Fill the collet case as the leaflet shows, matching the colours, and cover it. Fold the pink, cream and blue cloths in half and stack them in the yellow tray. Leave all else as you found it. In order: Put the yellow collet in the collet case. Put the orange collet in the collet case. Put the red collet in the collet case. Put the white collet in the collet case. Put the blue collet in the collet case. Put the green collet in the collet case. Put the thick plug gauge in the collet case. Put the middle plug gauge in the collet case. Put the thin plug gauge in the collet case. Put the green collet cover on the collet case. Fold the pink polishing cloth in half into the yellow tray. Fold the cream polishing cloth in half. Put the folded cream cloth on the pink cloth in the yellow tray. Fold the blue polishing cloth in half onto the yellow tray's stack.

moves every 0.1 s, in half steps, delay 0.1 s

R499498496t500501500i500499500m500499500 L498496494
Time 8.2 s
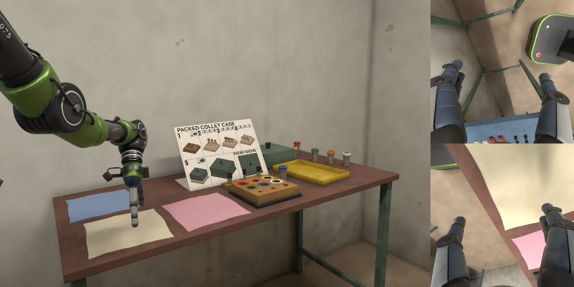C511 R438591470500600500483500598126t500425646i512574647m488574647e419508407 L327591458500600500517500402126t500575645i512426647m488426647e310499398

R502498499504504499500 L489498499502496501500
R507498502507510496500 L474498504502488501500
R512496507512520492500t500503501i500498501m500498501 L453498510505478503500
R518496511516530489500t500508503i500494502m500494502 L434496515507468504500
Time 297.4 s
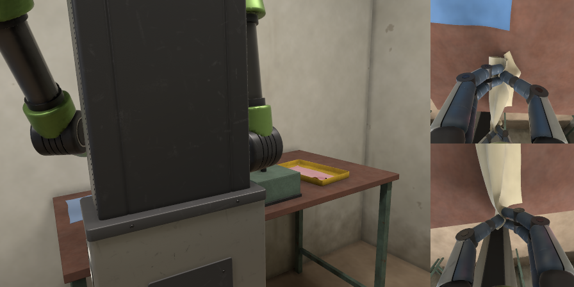C511 R449592477502600500590498544000t500495642i512507644m488507645e520535419 L428592520499600500590501544000t500505642i512494644m488495644e412524427

R455536476m500482491 L455538476
R457538475 L455538476
R457538475 L455538476
R457538475 L457538475
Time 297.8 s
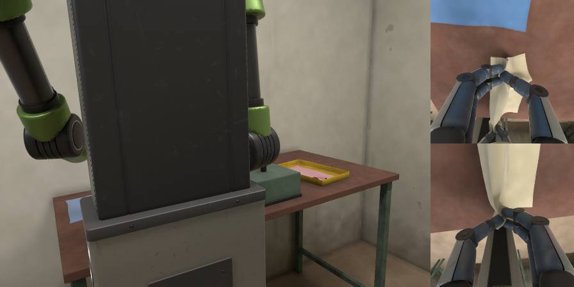C511 R442598474502600500590498544000t500495642i512507644m488507645e519536422 L420598517499600500590501544000t500505642i512494644m488495644e410525424

R458536477 L457536475
R460534476 L458534477
R460532478 L460532478
R463528480 L463528480
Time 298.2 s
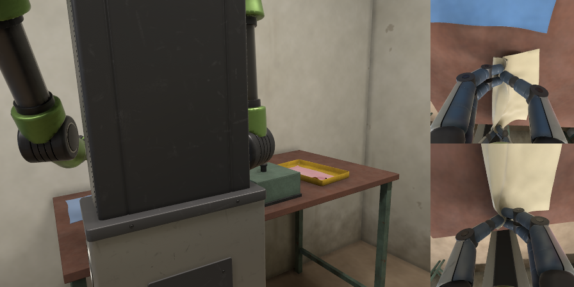C511 R435604470502600501590498544000t500495642i512507644m488507645e517536424 L413604513499600500590501544000t500505642i512494644m488495644e408526422

R465524481 L467522480
R470518482 L468518482
R472514483 L472514483
R475508486 L475510486
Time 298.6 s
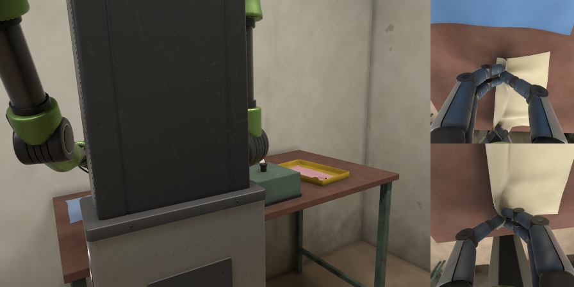C511 R429609467501600501590498544000t500495642i512507644m488507645e514536427 L408609510499600500590501544000t500505642i512494644m488495644e406526421

R480506487 L480506487
hold
hold
hold
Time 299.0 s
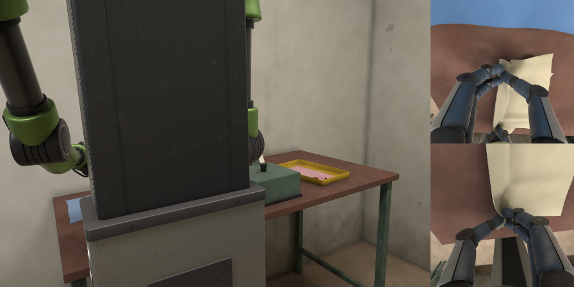C511 R425610466501600501590499544000t500495642i512507644m488507645e512536428 L404610508499600500590501544000t500505642i512494644m488495644e405527420

hold
R497498497
R492498494t500512494i500491496m500488494
R487498491t500497500i500503500m500502499
R484498488t500490503i500508502m500507501
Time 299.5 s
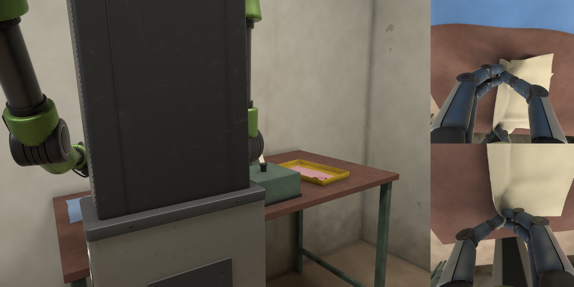C511 R425610465501600500590499544000t500495642i512507644m488507645e512536428 L404610508499600500590501544000t500505642i512494644m488495644e404527420

R482498489t500479503i500518502m500517501
R481496487t500487504i500510503m500510502
R484490488t500487501i500512501m500512501
R489484491t500496500i500504500m500505500
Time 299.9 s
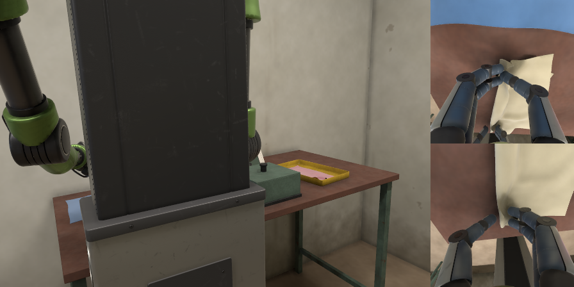C511 R422610464501600501590499544024t500479645i512520646m488519646e510536429 L404610508499600500590501544000t500505642i512494644m488495644e404527420

R494478495t500489500i500511500m500512500
R502474499t500497500i500503500m500504500
R509472503t500492500i500509500m500509500
R516474506
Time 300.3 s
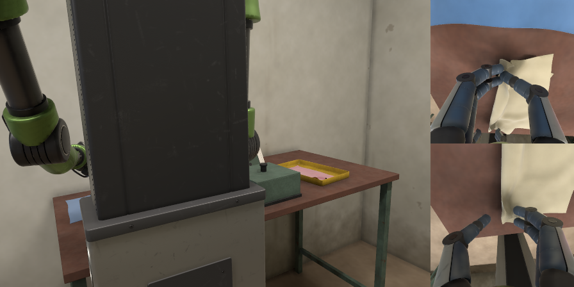C511 R420607463501600501590499544041t500470646i512528647m488528647e510536429 L404610508499600500590501544000t500505642i512494644m488495644e405527420

R514482506t500495500
R509490503
hold
hold
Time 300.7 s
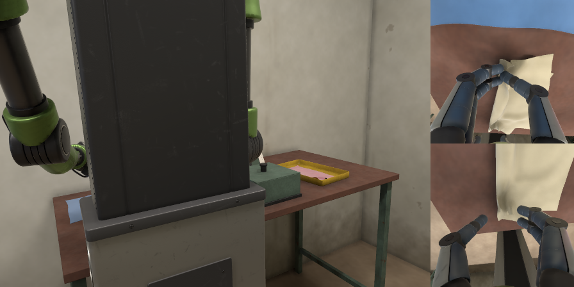C511 R422604464501600501590499544051t500465646i512534647m488534647e512536428 L404610508499600500590501544000t500505642i512494644m488495644e404527420

hold
R500504506
R500510515
R500518521
R500522521
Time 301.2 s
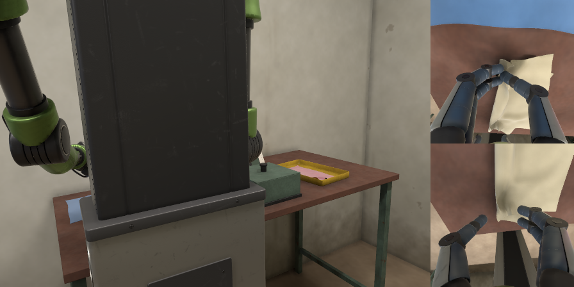C511 R422604465501600500590499544052t500465646i512534647m488534647e511536429 L404610508499600500590501544000t500505642i512494644m488495644e405527420

R500524513
R500520506
R500516500
R502510499
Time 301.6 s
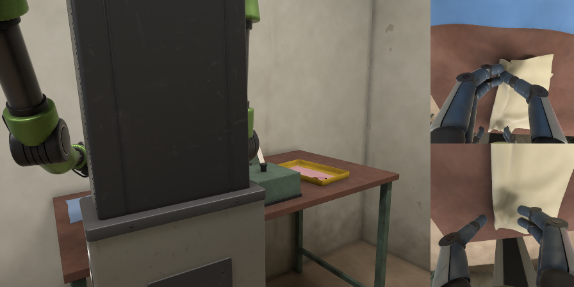C511 R422608468501600500590499544052t500465646i512534647m488534647e509536430 L404610508499600500590501544000t500505642i512494644m488495644e405527420

R501506498
hold
hold
hold
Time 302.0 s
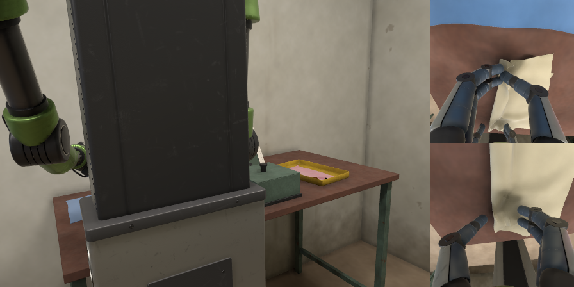C511 R422610468501600500590499544052t500465646i512534647m488534647e509536430 L404610508499600500590501544000t500505642i512494644m488495644e405527420

hold
R502500499
R502502499
R502504499
hold
R499502498
R499502498
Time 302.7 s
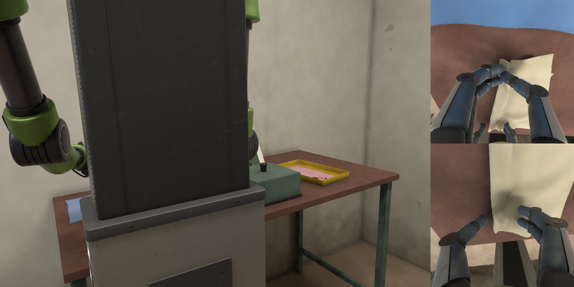C511 R422610468501600500590499544052t500465646i512534647m488534647e509536430 L404610508499600500590501544000t500505642i512494644m488495644e404527420

R499504498
hold
R501504498
hold
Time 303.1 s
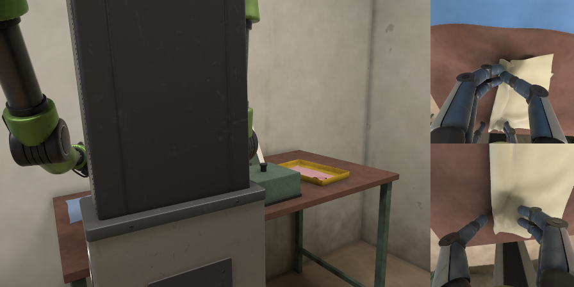C511 R422611468501600500590499544052t500465646i512534647m488534647e509536430 L404610508499600500590501544000t500505642i512494644m488495644e404527420

R501502498
hold
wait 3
R502502499
hold
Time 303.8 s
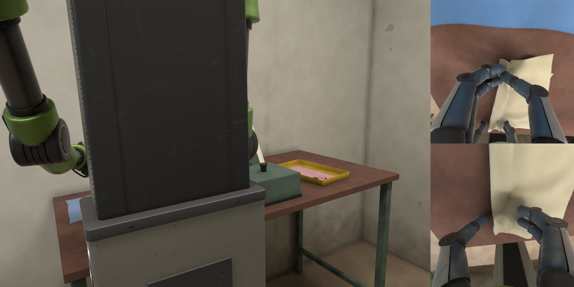C511 R422611468501600500590499544052t500465646i512534647m488534647e509536430 L404610508499600500590501544000t500505642i512494644m488495644e404527420

R502504499
hold
R499504498
R499502498
hold
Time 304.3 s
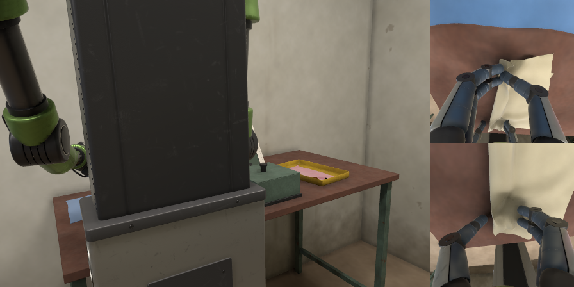C511 R422612468501600501590499544051t500465646i512534646m488534646e509536430 L404610508499600500590501544000t500505642i512494644m488495644e404527420

Rt500502499i500499500m500499500
Rt500506499i500496500m500496500
Rt500506499i500495500m500495500
Rt500506499i500495499
Rt500500501i500499500m500499500
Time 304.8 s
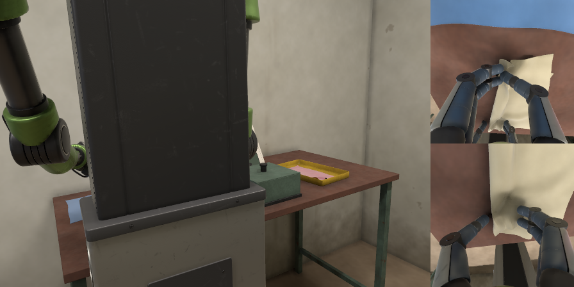C511 R422612468502600501590498544046t500470645i512532646m488533646e508536430 L404610508499600500590501544000t500505642i512494644m488495644e404527420

Rt500502500i500497500m500497500
R499500498t500499501
Rt500502500i500499500m500498500
Rt500505499i500496499m500495499
Rt500501500i500499500m500500501
R499502496t500503500i500497500m500497500
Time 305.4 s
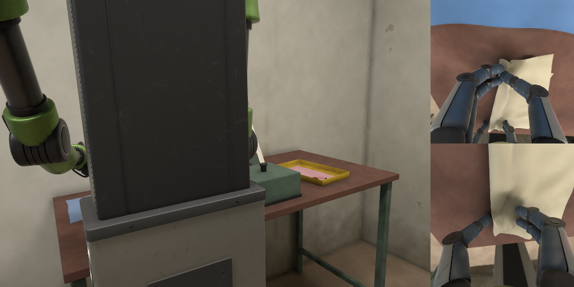C511 R422612468502600501590498544040t500473645i512529646m488531646e508536430 L404610508499600500590501544000t500505642i512494644m488495644e404527420

Rt500499501i500498501m500498501
R496502495t500501501i500496501m500496501
Ri500496500m500495500
R494502493t500503500i500495500
R494502493i500495500m500494500
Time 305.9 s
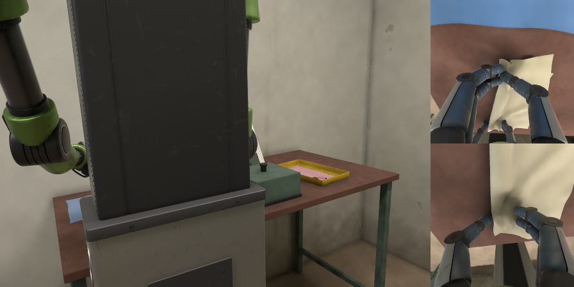C511 R422612468502600501590498544037t500474646i512527647m488530647e508536431 L404610508499600500590501544000t500505642i512494644m488495644e404527420

Ri500496500
Rm500495500
Ri500498500m500499500
Rt500504499i500496499m500496499
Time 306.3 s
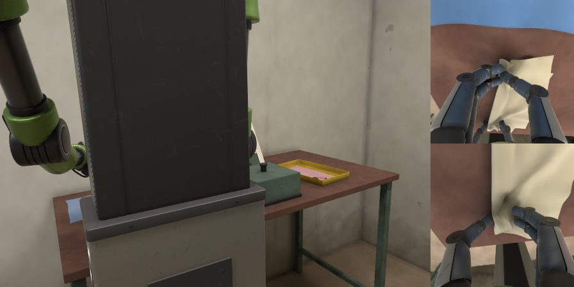C511 R421612467502600501590498544032t500477645i512524647m488527647e508536431 L404610508499600500590501544000t500505642i512494644m488495644e404527420

Rt500507498i500494498m500494498
hold
Rt500505499i500495499m500495499
hold
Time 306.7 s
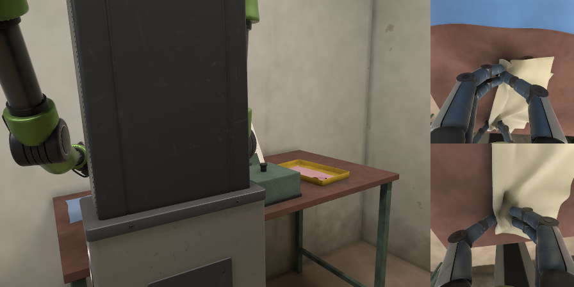C511 R421612467501600501590498544022t500483644i512520645m488523645e508536431 L404610508499600500590501544000t500505642i512494644m488495644e404527420

Rt500500501i500499500m500499500
Rm500500501
Rm500500501
Rt500498501i500501501m500500501
R504500499t500495501i500503501m500501501
R504500501t500489501i500509501m500506501
R507500502t500494501i500504501m500501501
R507500502t500489500i500512501m500511501
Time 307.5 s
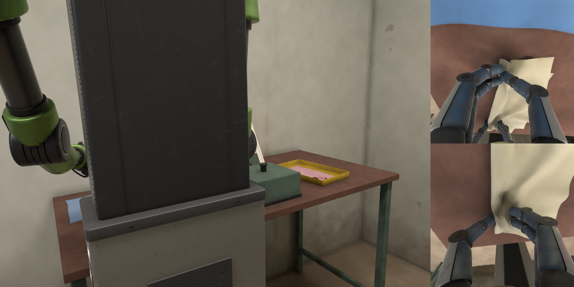C511 R421612467501600501590499544026t500478646i512521646m488522646e508536431 L404610508499600500590501544000t500505642i512494644m488495644e404527420

R507502502t500497500i500506501m500506501
R507502502t500491499i500515499m500515500
R509502502t500498500i500508500m500509500
R509502502t500494500i500513500m500514500
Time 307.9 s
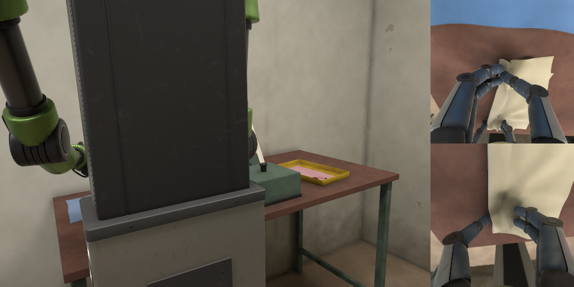C511 R422612468501600501590499544041t500470646i512529647m488528646e508536430 L404610508499600500590501544000t500505642i512494644m488495644e404527420

R509500502t500496500i500509500m500511500
R509500502i500508500m500510500
R509500502
Ri500502500m500503501
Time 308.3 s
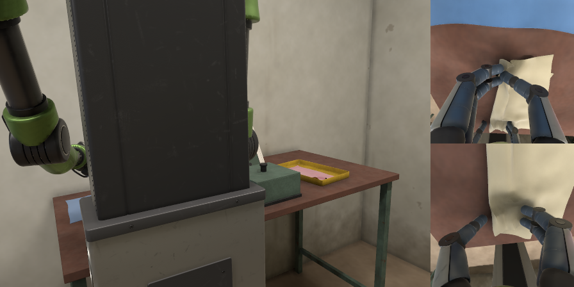C511 R423612468501600501590499544058t500464646i512540646m488539646e509536430 L404610508499600500590501544000t500505642i512494644m488495644e404527420

Ri500499500m500501501
Ri500498500m500499501
Ri500496500m500498500
Ri500495500m500498500
Ri500495500m500497500
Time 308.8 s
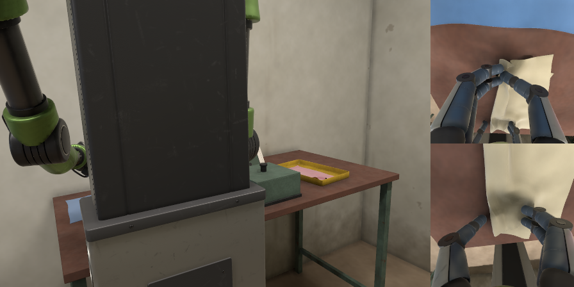C511 R424612468501600501590498544059t500464646i512539646m488540646e509536430 L404610508499600500590501544000t500505642i512494644m488495644e405527420

R500500500m500496500
R500496500m500495500
R499490498t500501500i500498500m500496500
R499482498t500502500m500499500
R499476498t500506499i500496500m500498500
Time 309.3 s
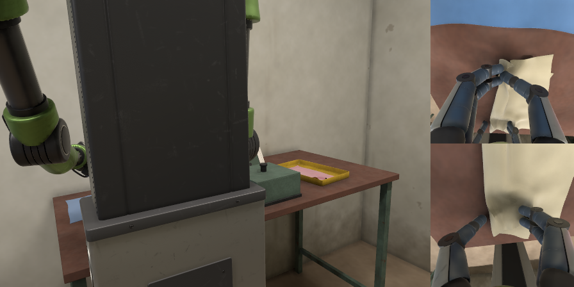C511 R424611469501600501590499544055t500464646i512535646m488536646e509536430 L404610508499600500590501544000t500505642i512494644m488495644e405527420

R499472498t500505500i500495500m500495500
R501472498t500505500m500492500
R501476498t500504500i500495500m500490500
R501484498t500505500i500495500m500495500
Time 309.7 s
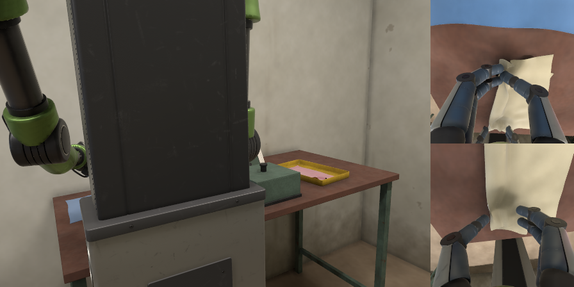C511 R424607469501600501590499544045t500469645i512531646m488532647e510536429 L404610508499600500590501544000t500505642i512494644m488495644e404527420

Ri500495500m500495500
Rt500502500i500499500m500499500
Rt500505499i500496499m500495499
Rt500501500i500499500m500499500
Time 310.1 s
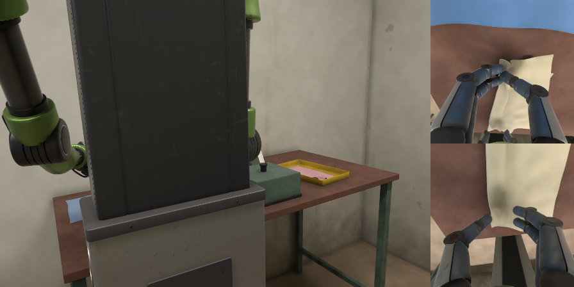C511 R424605469501600501590499544035t500474645i512526646m488526646e510536429 L404610508499600500590501544000t500505642i512494644m488495644e404527420

Rt500499500
hold
R502502499
R502506499
R504512499
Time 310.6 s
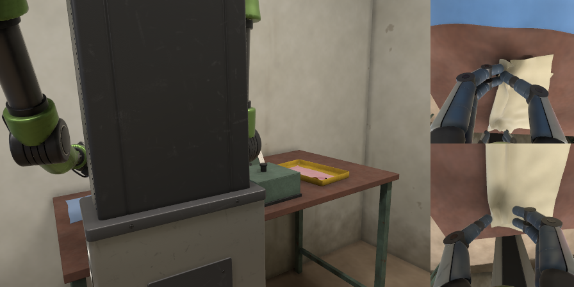C511 R424606469501600501590499544034t500474645i512525646m488525646e510536429 L404610508499600500590501544000t500505642i512494644m488495644e404527420

R504518499
R502520499
R502520499
R499516498
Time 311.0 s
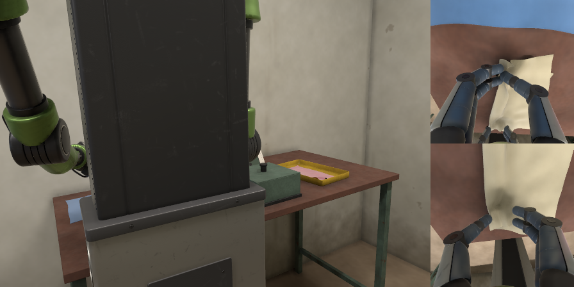C511 R424609469501600500590499544034t500474645i512525646m488525646e510536429 L404610508499600500590501544000t500505642i512494644m488495644e404527420

R499512498
R499508498
hold
hold
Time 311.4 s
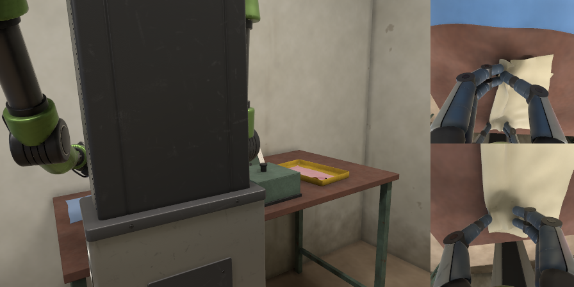C511 R424611469501600500590499544034t500474645i512525646m488525646e510536430 L404610508499600500590501544000t500505642i512494644m488495644e404527420

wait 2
R501500498
R501502498
R501504498
R501504498
R501504498
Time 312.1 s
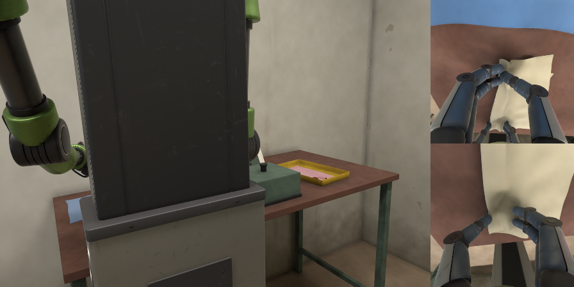C511 R424611469501600500590499544034t500474645i512525646m488525646e510536430 L404610508499600500590501544000t500505642i512494644m488495644e404527420

R501504498
R501504498
R501504498
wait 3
Rm500501501
Ri500499501
